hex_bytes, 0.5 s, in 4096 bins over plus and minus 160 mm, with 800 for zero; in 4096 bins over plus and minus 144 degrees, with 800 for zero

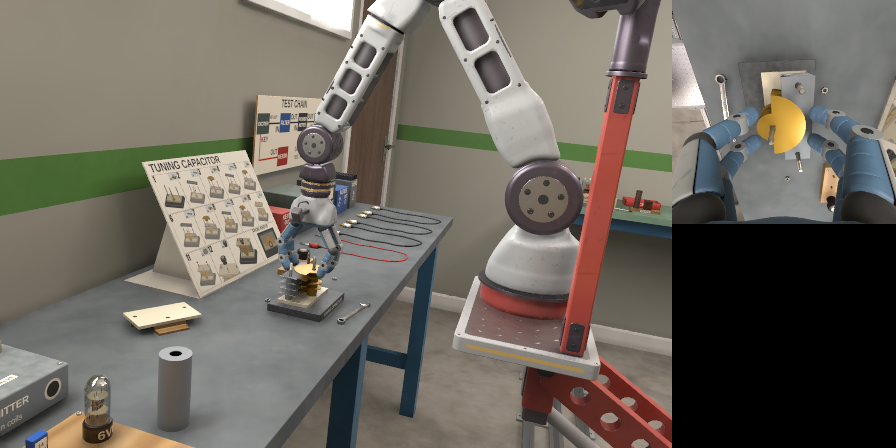R -24 354 1150, -2 100 2, -94 -2 35, 56, tips 19 -36 146, 18 36 146, -18 36 146, -18 -36 146. Base. Camera 442, 2 22 97, 100 -9 0

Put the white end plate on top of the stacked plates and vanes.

82A82E5A57FF8007F98948007E58008008157FF8008157FF8007E87FF800800800
